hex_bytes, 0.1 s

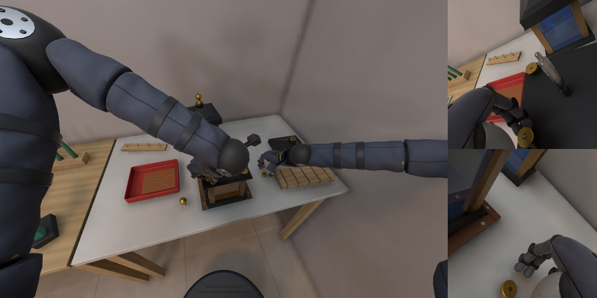R 189 549 416, 0 100 0, -45 0 89, 37, tips 15 21 124, 24 73 126, 6 73 125, -10 40 66, -22 39 60. L -48 412 283, -1 100 0, 67 0 -74, 19, tips 16 -29 124, 24 -63 125, 6 -62 125, -10 -41 57, -21 -40 52. Base. Head 0 45. Camera 590, 0 70 71, 100 0 0

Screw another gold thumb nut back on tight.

8008008008008008009D28008008008008008008008008008008008008008008008067F97FE8007FCA83F818017ED7FA7F980C7FA8008137FA800800800800800800800800800800800
